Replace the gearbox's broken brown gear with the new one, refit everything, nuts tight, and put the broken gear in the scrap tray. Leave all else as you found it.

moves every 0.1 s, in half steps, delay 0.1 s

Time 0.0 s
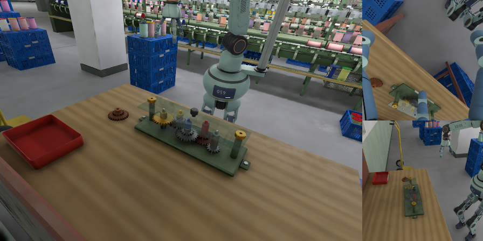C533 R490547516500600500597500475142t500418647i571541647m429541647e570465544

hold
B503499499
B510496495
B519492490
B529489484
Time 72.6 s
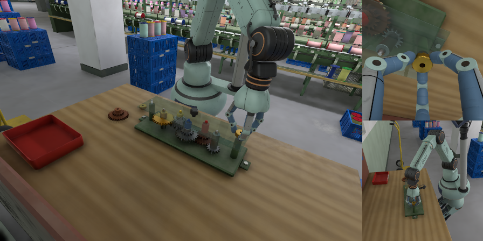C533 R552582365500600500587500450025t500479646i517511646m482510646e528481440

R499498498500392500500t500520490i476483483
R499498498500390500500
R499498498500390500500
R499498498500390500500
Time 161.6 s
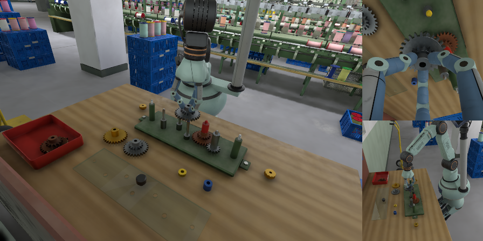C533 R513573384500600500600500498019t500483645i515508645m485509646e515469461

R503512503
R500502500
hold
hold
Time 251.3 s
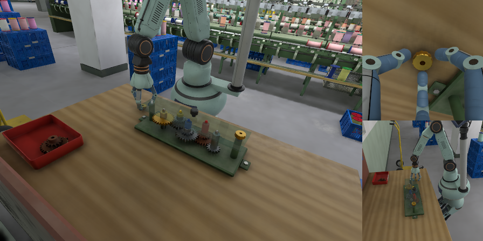C533 R465606437500600500579500439038t500473647i525514647m478513647e500469468

R500504500t500506500i495497500m505497500
Rt500506500i495497500m505497500
Rt500505500i495498500m501500500
Rt500500499i495497500
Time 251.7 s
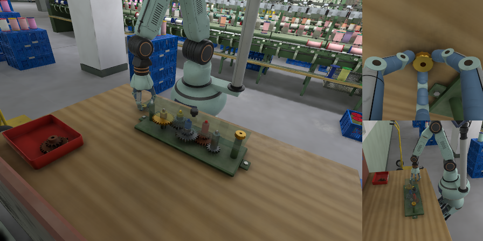C533 R465606437500600500579500439029t500478647i521512647m481511647e500470467

Rt500505498i494497498m506496497
Rt500511496i488493494m515491493
Rt500513494i486492492m518489491
Rt500512495
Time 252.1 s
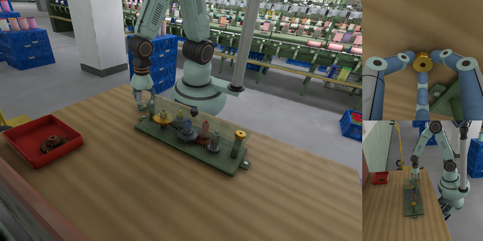C533 R465606437500600500579500439026t500480647i519511647m482511647e500470467

R500498500
R500488500t500512495i486492493
R500472497500494500500i485492492
R503448495500472500500t500513494m517489491
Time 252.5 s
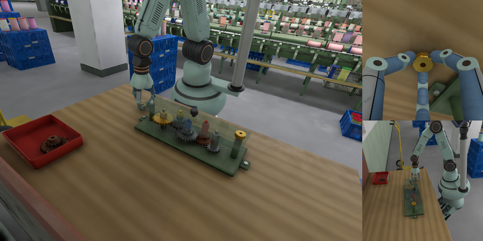C533 R465603437500600500580500440026t500480646i519511646m482511647e502469469

R507428486500446500500
R515420474500424500500i484492492m518488490
R521420460500406500500t500515493i482490490m519487489
R526428451502398499500t500516492i481490489m521486487
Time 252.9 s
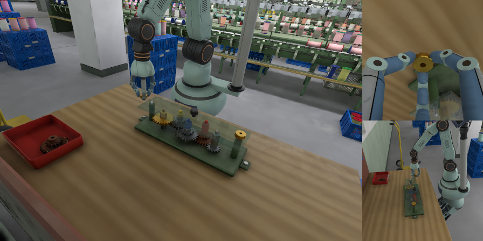C533 R468587432499600500599500490026t500480646i518511646m482510647e511464478

R529438442502398499500
R533452434500402500500
R534464433499410498500
R533484437499428498500
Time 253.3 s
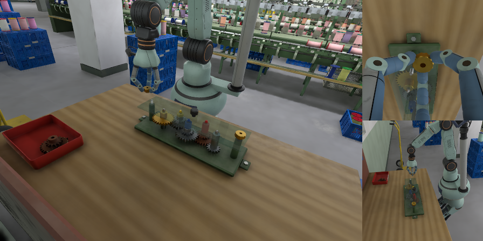C533 R475576418500600500580500560025t500480646i518511646m482510647e513464479

R526504451500452500500
R516516470500474500500
R505518488499490498500
R503512497499496498500
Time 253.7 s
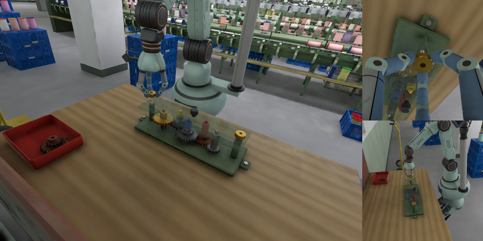C533 R479578411500600500563500577025t500480646i518511646m482510647e511465474

hold
hold
hold
hold
R497502500
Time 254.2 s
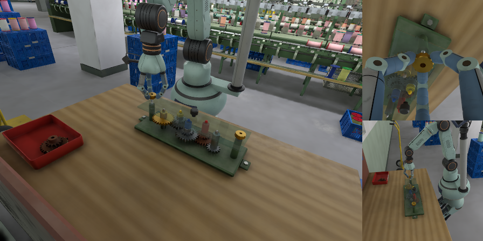C533 R479578411500600500563500578025t500480646i518511646m482510647e511465474

R497504500
R500506500
R500510500
R500512500
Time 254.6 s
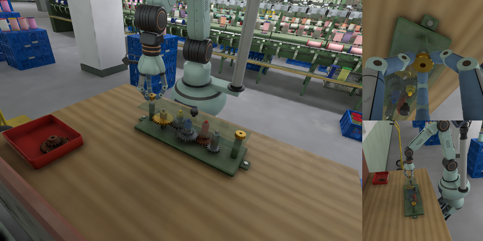C533 R479580411500600500563500578025t500480646i518511646m482510647e511466473

R500510500
R500508500
hold
hold
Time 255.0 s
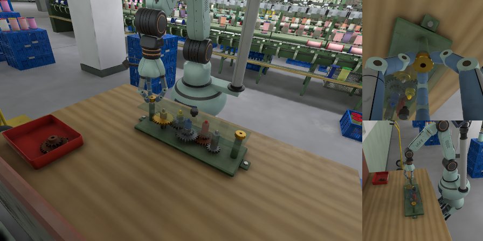C533 R479582411500600500563500578025t500480646i518511646m482510647e510466472

hold
R500500500500528500500t499518491i478487487m524484484
R500500500500558500500t499520490i476486485m526483482
R500500500500582500500m526482482
R500500500500598500500t499521490i475487485
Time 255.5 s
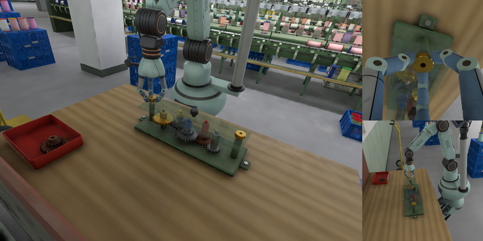C533 R479582411500600500582500557025t500480646i518510646m483510646e510466472

R500500500500606500500
R500500500500606500500
R500500500500604500500
R500502500500606500500
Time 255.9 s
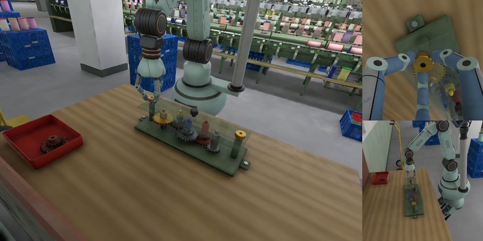C533 R479582411500600500598500482025t500480646i518510646m483510646e510466472

R500502500500606500500
R500500500500606500500
R499500498500606500500
R499500498500606500500
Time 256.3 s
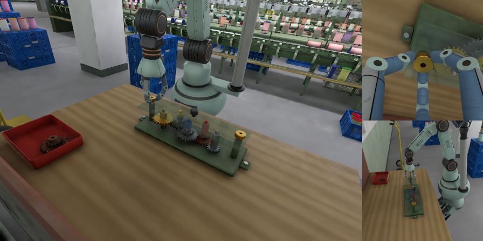C533 R479582411500600500556500417025t500480646i518510646m483510646e510466472

R500500500500608500500
R499502498499608498500
R500500497499608498500
R500500497500606500500
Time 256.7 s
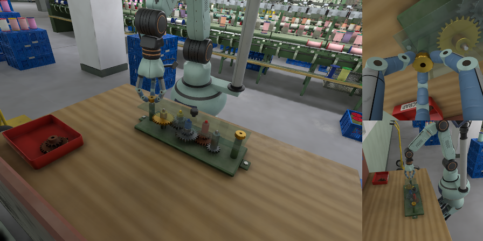C533 R479582411500600500478500402025t500480646i519510646m483510646e510466472

R499502498498604501500
R499500498498606501500
R499500498500608500500
R499502498500608500500
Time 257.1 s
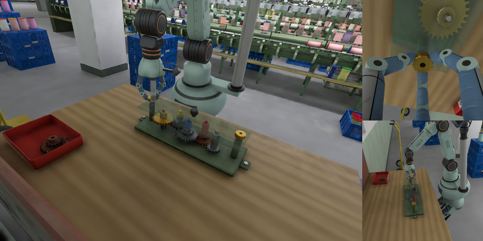C533 R479582411500600500415500447025t500480647i518510646m483510646e510466472

R499500498498606501500
R499500498498606501500
R499502498500608500500
R499500498500606500500
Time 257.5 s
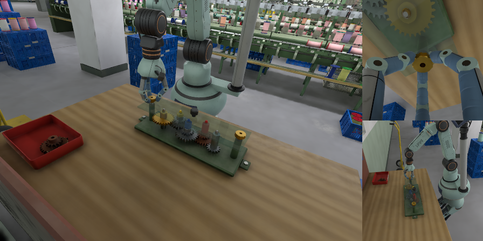C533 R479582411500600500403500524025t500480647i518510646m483510646e510466472

R499500498500608503500
R499502498500608503500
R499500498500606500500
R499500498500608500500
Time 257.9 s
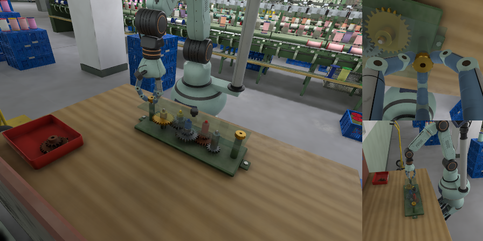C533 R479582411500600500450500587025t500480646i518510646m482510646e510466472

R499502498500608500500
R497502500500598503500
R497500500501562502500
R499500498500524500500
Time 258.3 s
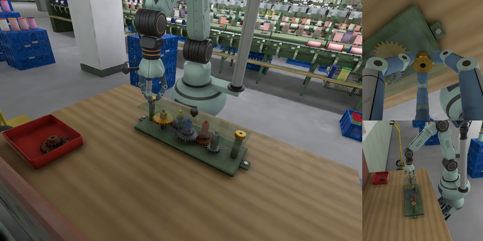C533 R479582411500600500521500598025t500480646i518511646m482510646e510466472

Rt499521489
hold
Rt499516492i481490490m520486488
R498502501500496500500t500506498i493496497m507495497
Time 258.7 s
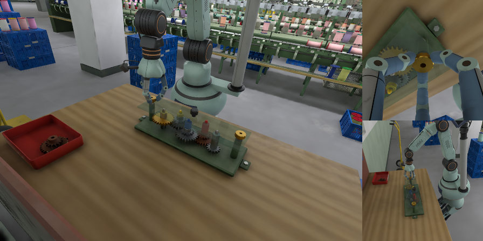C533 R479582411500600500526500596025t500480646i518511646m482510646e510466472

R498502501500494500500t500499500i501500500m499500500
R500502500501494502500t500497500i503501500m498501500
R500502500501484502500t500495500i504502500m496502500
R500500500500448500500t500494500i505503500m496503500
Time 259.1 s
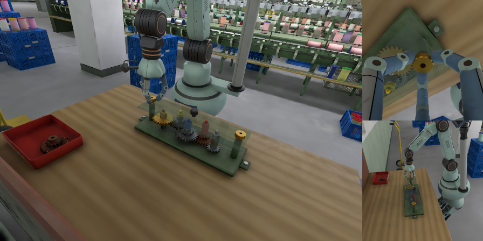C533 R479582411500600500520500598031t500477647i521512646m479511647e510466472

R500500500500410500500i504502500
R500500500500394500500i502501500
R500500500502390499500
R500500500502390499500
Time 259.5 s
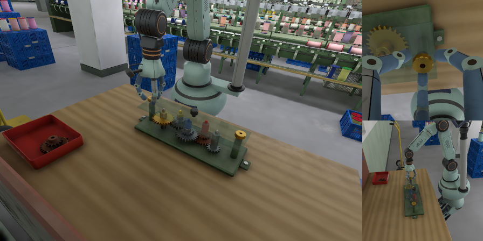C533 R479582411500600500448500585039t500472647i524514646m476514647e510466472

R500500500500390500500
R500500500500390500500
R500500500500388500500
R500500500500390500500
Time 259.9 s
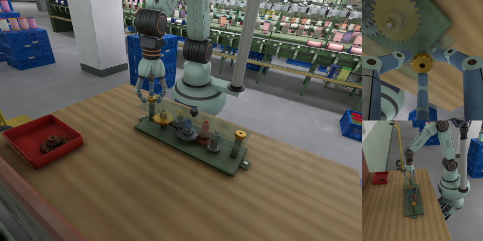C533 R479582411500600500402500519040t500472647i524514646m476514647e510466472

R500500500500390500500
R500500500502390499500
R500500500502388499500
R500500500500388500500
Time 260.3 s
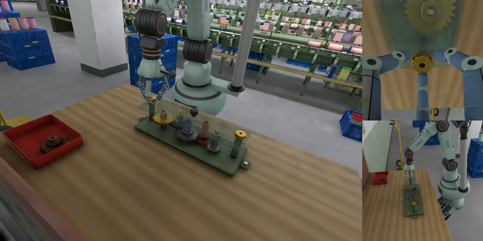C533 R479582411500600500420500441040t500472647i524514646m476514647e510466472

R500500500500388500500
R500500500500390500500
R500500500500390500500
R500498500500388500500
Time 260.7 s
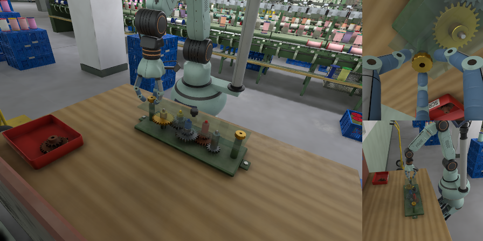C533 R479582411500600500491500400040t500472647i524514646m476514647e510466472

R500498500502392499500
R500500500502390499500
R500500500500388500500
R500500500500390500500
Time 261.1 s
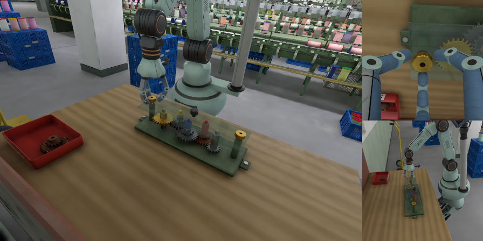C533 R479582411501600500567500425040t500472647i524514646m476514647e510466472

R501500502500388500500
R500500500500390500500
R500500500500388500500
R500500500500392500500
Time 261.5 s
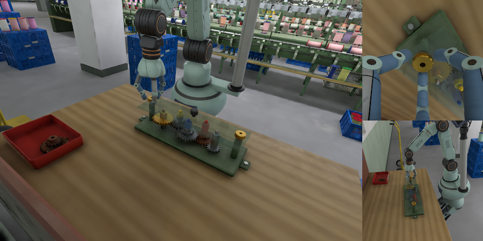C533 R479582411500600500600500500040t500472647i524514646m476514647e510466472

R500500500500388500500
R500500500500388500500
R500500500500396500500
R500500500500436500500
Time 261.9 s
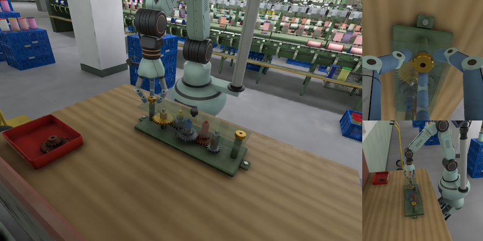C533 R479582411500600500568500573040t500472647i524514646m476514647e510466472

hold
R500500500498496501500
hold
hold
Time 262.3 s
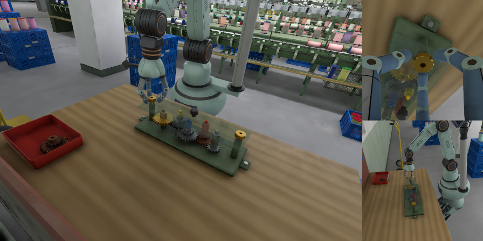C533 R479582411500600500561500579040t500472647i524514646m476514647e510466472

R500500500500502500500t500505500i496498501m505497500
R500500500500504500500
R500500500500504500500t500505500i496498500m505497500
R500500500500506500500t500505500i495497500m505497500
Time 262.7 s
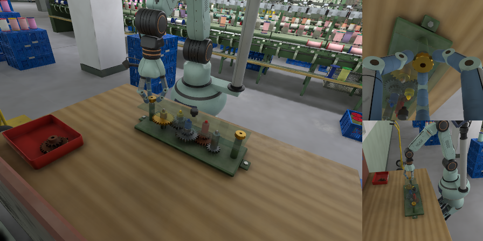C533 R479582411500600500562500578031t500477647i521512647m480512647e510466472

R500500500500512500500t500505500i495497500m501499500
R500500500500522500500t500501499i499499499m502498499
R500500500500556500500t500508496i489494494m512492494
R500500500500592500500t500515493i481490489m520488489
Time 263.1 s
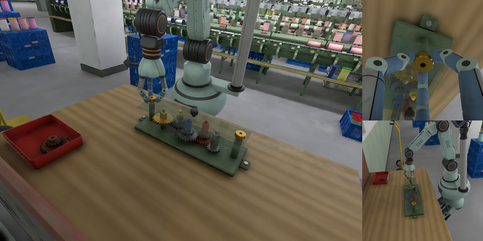C533 R479582411500600500579500562028t500479647i519511647m481511647e510466472

R500500500500606500500t500516492i479489488m522487487
R500500500500606500500t500518491i477488487m523486486
R500500500500608500500t500519490i475487485m525484484
R500498500500608500500t500520490i474487484m525484483
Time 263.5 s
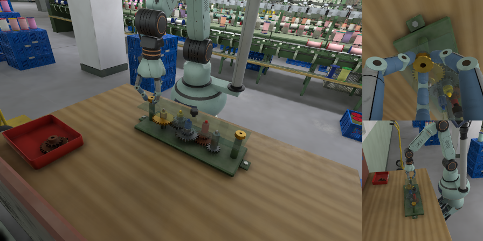C533 R479582411500600500599500486025t500480646i519510646m483511646e510466472

R500498500500610500500
R500498500500610500500
R500498500498610501500
R500498500498610501500
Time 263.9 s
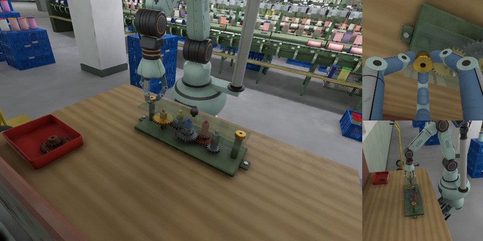C533 R479582411500600500557500417025t500480646i519510646m483511646e510466472

R500498500500608500500
R500498500499608498500i473488484m525483483
R502498499500608500500
R502498499500610500500
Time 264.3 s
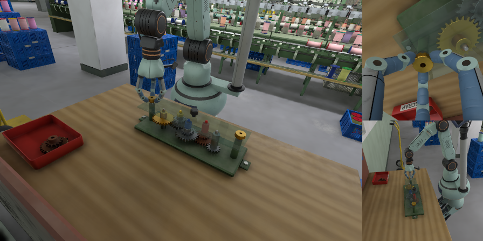C533 R479582411500600500478500402025t500480646i518510646m483510646e510466472

R500498500500610500500
R500498500498608501500
R500500500498608501500
R500498500500608500500
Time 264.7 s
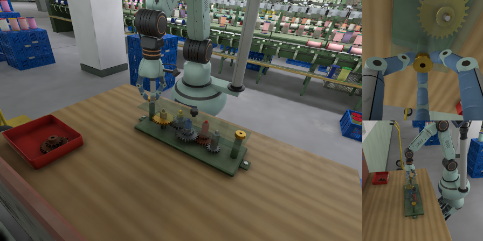C533 R479582411500600500413500450025t500480646i518510646m482510646e510466472

R499498498500606500500
R500498500500610500500
R500498500498612501500
R500500500498610501500
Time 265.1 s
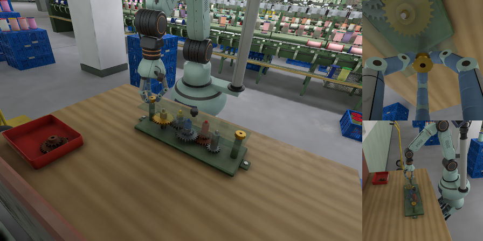C533 R479582411500600500404500529025t500480646i518510646m482510646e510466472

R500498500500610500500
R500498500500610500500
R500500500500610500500
R500498500500608500500
